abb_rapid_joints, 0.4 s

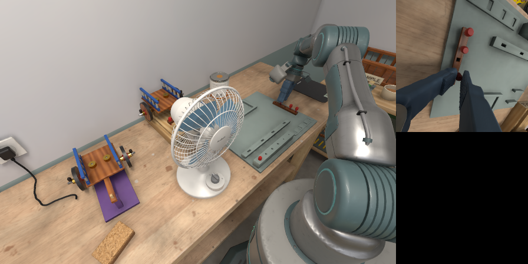R joints 63 69 48 11 79 -58, 375 -584 59, 4 33 -94, 14 93 33, 12. Torso joints 273. Base. Camera 131 303 658, 49 -52 -70, -75 -66 -4
MoveAbsJ [63.3,68.9,48.5,10.8,79.2,-58.4], vmax, fine, tool0;
g_MoveTo 12.2;
Set_torso [273.1];
Set_base [0.0,0.0,0.0];

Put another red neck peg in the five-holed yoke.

MoveAbsJ [63.3,69.8,48.5,10.8,78.3,-58.6], vmax, fine, tool0;
g_MoveTo 10.1;
Set_base [0.0,0.1,0.0];
